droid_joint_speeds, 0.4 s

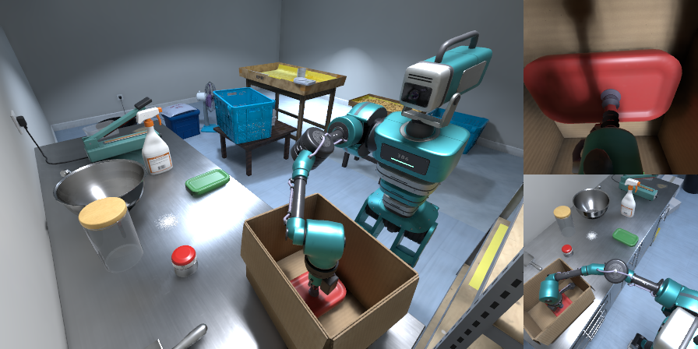R joints 118 -2 -120 44 -62 76 -50, 528 45 29, 0 0 -100, -100 -1 0, 40. Torso joints 442. Camera 845 216 583, -54 -63 -55, -76 64 1

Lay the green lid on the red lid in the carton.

[0.32, 0.17, 0.13, 0.14, 0.05, 0.28, -0.06, 0.00, 0.000]
